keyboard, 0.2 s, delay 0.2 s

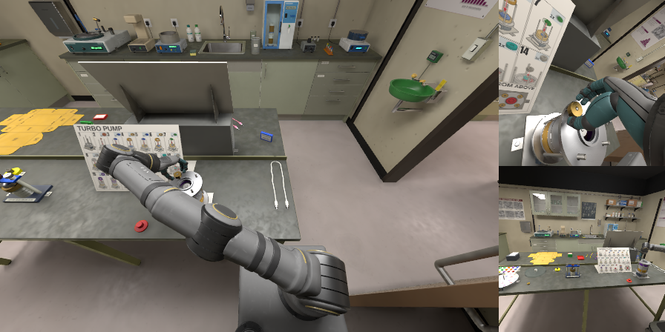R -266 490 374, 3 100 4, 66 -5 75, 34, tips 12 16 105, 20 62 105, 5 62 105. Base. Head 0 50. Camera 688, 0 77 64, 100 0 0

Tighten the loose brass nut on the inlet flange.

> f1 q13 x1
